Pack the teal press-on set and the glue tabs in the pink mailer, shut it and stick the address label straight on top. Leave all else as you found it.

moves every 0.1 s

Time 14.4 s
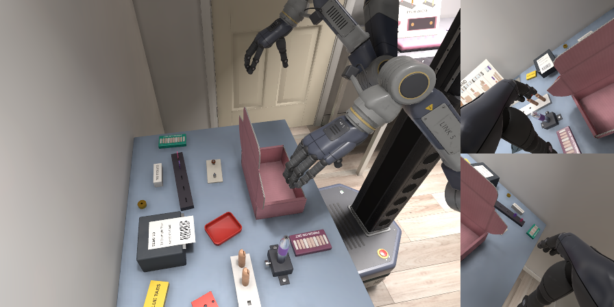C545 R532614454500600500403500475096t515488623i521606624m504606625r487607622l472604602e603604421 L546617351500600500597500525096t515512623i521394624m504394625r487393622l472396602e625617332

R501500501 L501499501
Lm500502500
Li498500500m500519499r500511501l500502501
Li496500500m500544485r500542494l502524507
Li495500500m501554462r502563467l506554496
Lm502539457r503549448l507560467
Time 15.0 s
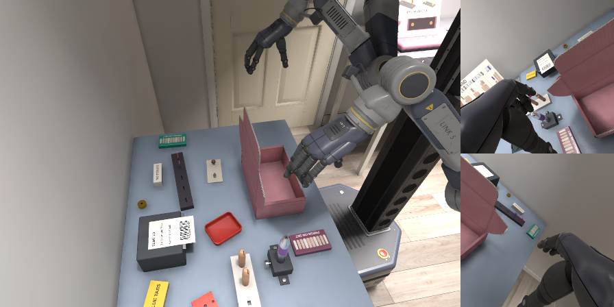C545 R532614454500600500403500475096t515488623i521606624m504606625r487607622l472604602e603604421 L546617351500600500597500525079t515512623i517394624m505441607r488440612l475426609e625617332

Li498500500m501516471l504536455
Lm501503489l501509467
Lm501501494l500499488
Lm500500495r500499495l501500495
Rm500498500 Ll501499496
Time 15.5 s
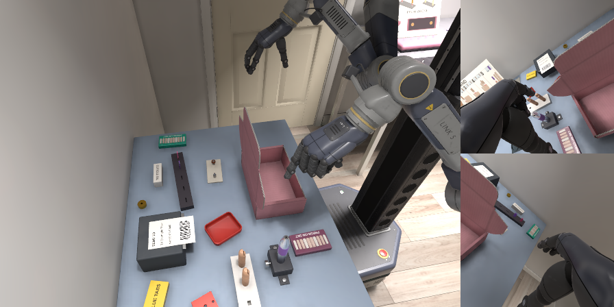C545 R532614454500600500403500475096t515488623i521606624m504606625r487607622l472604602e603604421 L546617351500600500597500525072t515512623i515394624m506457575r490461569l479462562e625617332

Ri498500500m500481499r500489501l500498501 Lm500500499r500500498l501500498
Ri496500500m500456485r500458494l502476507 Lr500500499l500499499
Ri495500500m502446462r502437467l506446496
Rm502461457r503452448l507440467
Ri498500500m502484471l505464455
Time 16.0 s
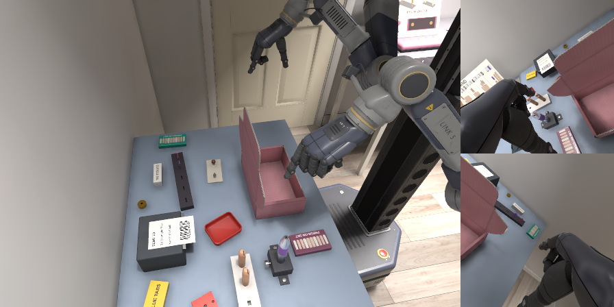C545 R532614454500600500403500475073t515488623i516604624m506547590r489542589l477547595e603604421 L546617351500600500597500525072t515512623i515394624m506457574r490460566l479461560e625617332

Rl501491467
Rm500499494l500501485
Rm500500495r500500498l500501496
R501502501r500500496l500501497 L501502501
R501507501r500500498e499508500 L501507501e500508500
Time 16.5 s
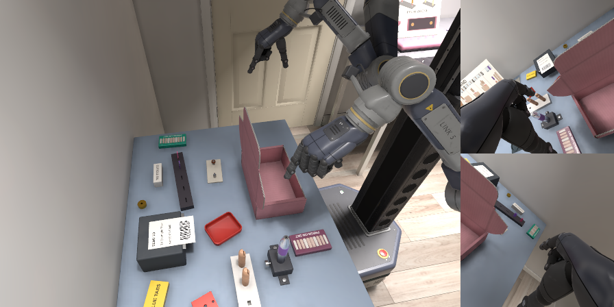C545 R532614454500600500403500475072t515488623i515606624m506543574r490540569l479539561e603605421 L546617351500600500597500525072t515512623i515394624m506457574r490460566l479461560e625617332

R501515502r500500498e498515499 L501515501e498515499
R500521502e499521500 L500521501e499521500
R500525501e503524502 L500525501e503523503
R501523501e503522502 L501523502e502522502
R501520501e500520500 L502519502e500520500
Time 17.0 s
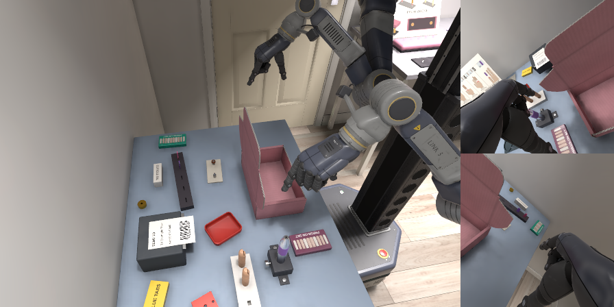C545 R532626454500600500403500475072t515488623i515606624m506543574r490540567l478539559e604616421 L546629351500600500597500525072t515512623i515394624m506457574r490460566l479461560e626628333

R501520501e499520500 L501519501e499520500
R501521501e500521500 L500520501e500521500
R501520501e500520500 L500520501e499520500
R501518501e498519499 L501518501e499519499
R501518501e498519499 L501518501e499519499
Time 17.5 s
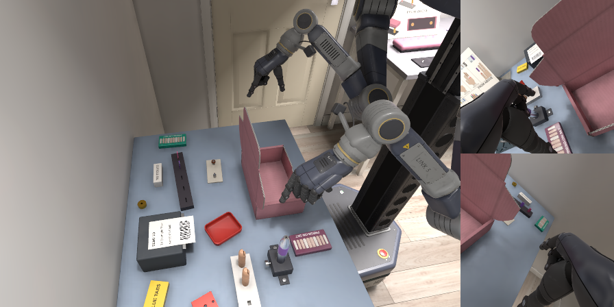C545 R532637454500600500403500475072t515488623i515606624m506543574r490540567l478539559e604627421 L546640351500600500597500525072t515512623i515394624m506457574r490460566l479461560e626639333

R501516501e496518499 L501515501e497518498
R500510501e495513498 L501510501e495513496
hold
hold
L501499502
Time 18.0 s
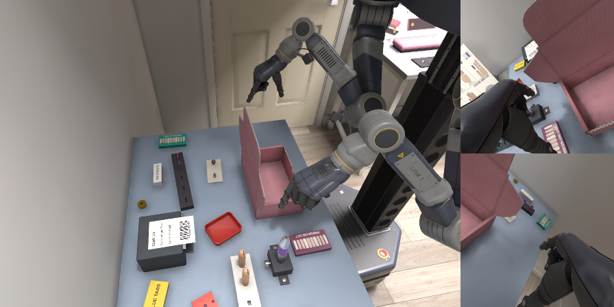C545 R532642454500600500403500475072t515488623i515606624m506543574r490540567l478539559e602632420 L546645351500600500597500525072t515512623i515394624m506457574r490460566l479461560e625645332

hold
hold
R487496504502507503500 L503485500502502505500
R473491508503514506500 L505471500504503510500
R461485510504519508500 L505465500503502511500
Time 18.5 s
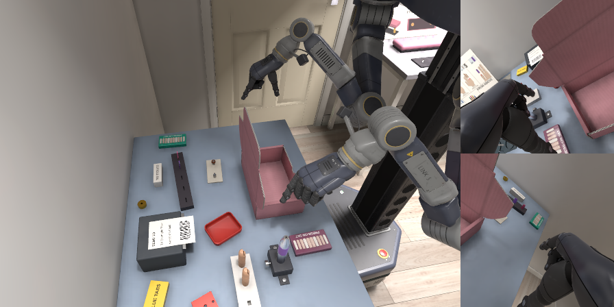C545 R526640455496600503401497485072t515488623i515606624m506543574r490540567l478539559e601632420 L547639351493600503597506523072t515512623i515394624m506457574r490460566l479461560e626645332

R453482511505521511500 L503464500501501511500
R449480510506521515500e490497500 L501462501498500510500
R448479508506520518500 L500462502495498509500
R449477506505517521500 L500466503493497507500e481475484
R450476504504513524500 L500472504493497504500
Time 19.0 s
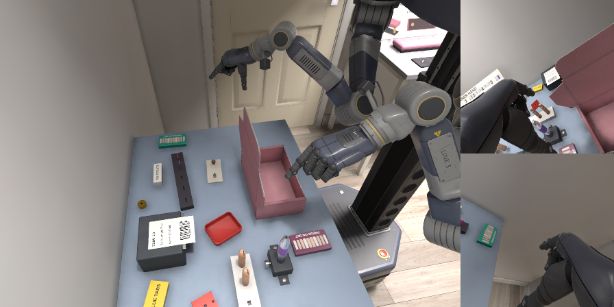C545 R497629460473595518407469520072t515488623i515606624m506543574r490540567l478539559e595631421 L547619350475597498594524523072t515512623i515394624m506457574r490460566l479461560e620637325

R453477503503508526500 L500484503496498502500
R457478501503504527500
R462478499502500528500
R465479499501496528500e495514516
R468481499500493527500e492514518
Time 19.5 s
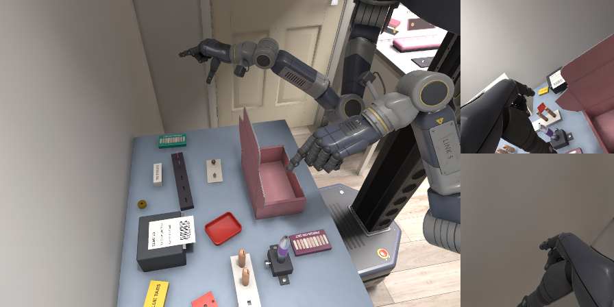C545 R472616460432570523434429522072t515488623i515606624m506543574r490540567l478539559e591637429 L547615351474596494593527524072t515512623i515394624m506457574r490460566l479461560e617633323

R471482500499491526500
R474483501498488525500
R476483503497486524500
R480484506496485521500
R483486507495485517500
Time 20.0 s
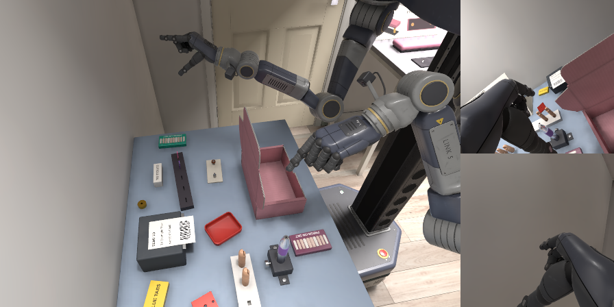C545 R457604459406534502467407515072t515488623i515606624m506543574r490540567l478539559e582648449 L546615351474596494593527524072t515512623i515394624m506457574r490460566l479461560e617633323

R488490508495486512500
R494492508496487506500
R499493507497487501500
R504494508498488497500
R514495509500489490500e498497557
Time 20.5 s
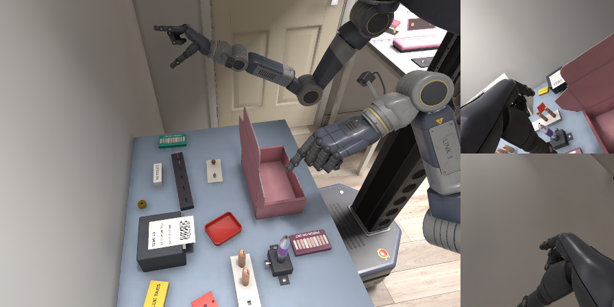C545 R454600462406525477471405515072t515488623i515606624m506543574r490540567l478539559e575652482 L546615351474596494593527524072t515512623i515394624m506457574r490460566l479461560e617633323

R523497507502490484500e501494550
R532498501506491481500e502493541
R540500499509493478500e499492529
R546501495511495476500e494490520
R549502493513496476500 L501499500
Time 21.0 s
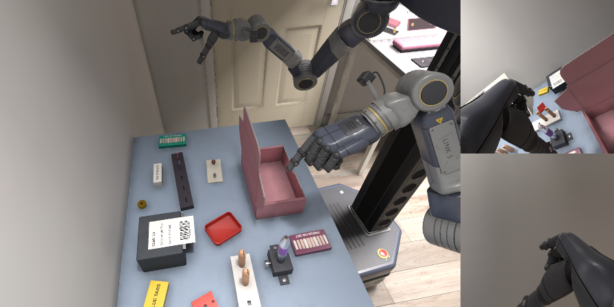C545 R472601463425560471438422499072t515488623i515606624m506543574r490540567l478539559e575648501 L547615351474596494593527524072t515512623i515394624m506457574r490460566l479461560e617633323

R550503491515497478500
R551503490516497479500
R544502491513497482500
R533501493510498487500
R519501496506499492500
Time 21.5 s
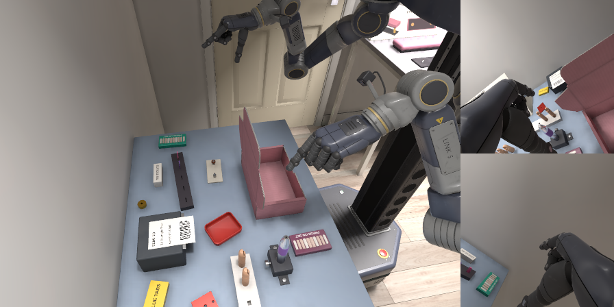C545 R496604459450585485417448480072t515488623i515606624m506543574r490540567l478539559e566639505 L547615351474596494593527524072t515512623i515394624m506457574r490460566l479461560e617633323

hold
R502499500
hold
hold
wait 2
R501498500 L502499500
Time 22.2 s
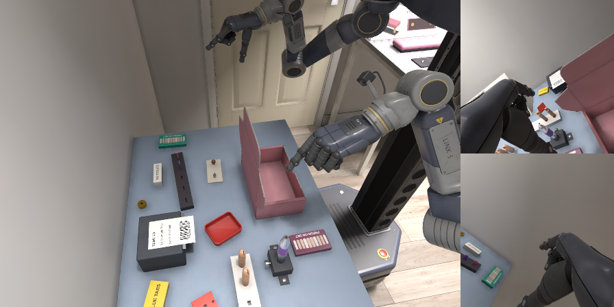C545 R499604458455588488415453477072t515488623i515606624m506543574r490540567l478539559e564638505 L547615351474596494593527524072t515512623i515394624m506457574r490460566l479461560e617633323

hold
hold
hold
B504503503
B513511509
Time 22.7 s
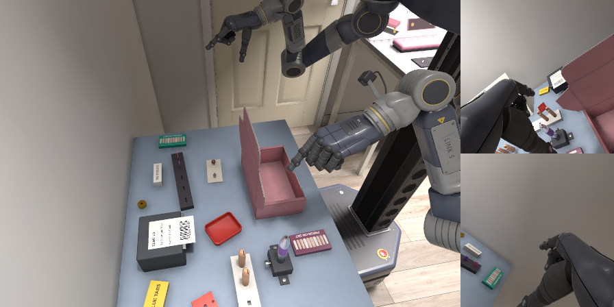C545 R499604457454588487415453477072t515488623i515606624m506543574r490540567l478539559e563638505 L547614350474596493593527525072t515512623i515394624m506457574r490460566l479461560e617633322

R500500499 B525520516
B535528522
B541534526
B544538528
B544537529
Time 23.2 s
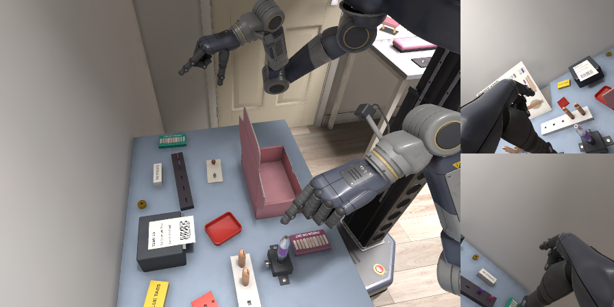C545 R481604420456588483417453469072t515488623i515606624m506543574r490540567l478539559e544638477 L539615318475596491591526533072t515512623i515394624m506457574r490460566l479461560e612633300

B540533527
L504498503499500500500 B533527522
L503498504 B524520516
B513511509
hold
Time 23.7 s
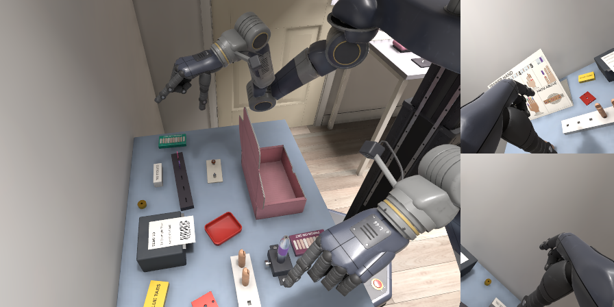C545 R472604394457588481419453464072t515488623i515606624m506543574r490540567l478539559e529638453 L537615296476596490588526539072t515512623i515394624m506457574r490460566l479461560e610633281

hold
hold
hold
hold
hold
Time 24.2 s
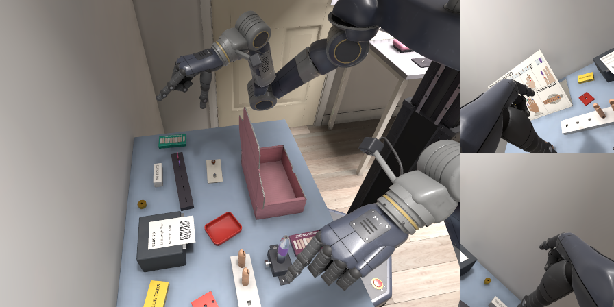C545 R473604396457588481419453464072t515488623i515606624m506543574r490540567l478539559e529638453 L537615298476596489588527539072t515512623i515394624m506457574r490460566l479461560e610633281

hold
hold
hold
hold
Re499496508
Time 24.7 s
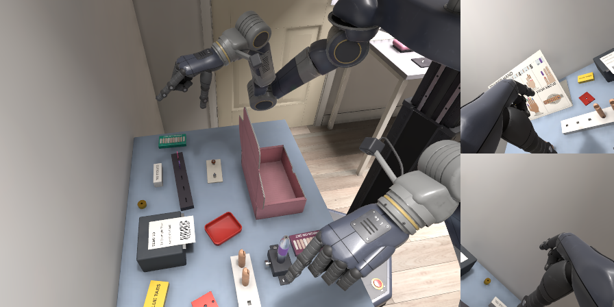C545 R473604396457588481419453464072t515488623i515606624m506543574r490540567l478539559e529638453 L537615297476596489588527539072t515512623i515394624m506457574r490460566l479461560e610633281

Re497488522
Re496481532
R501499501e497476535
Re498473534
Re499471533
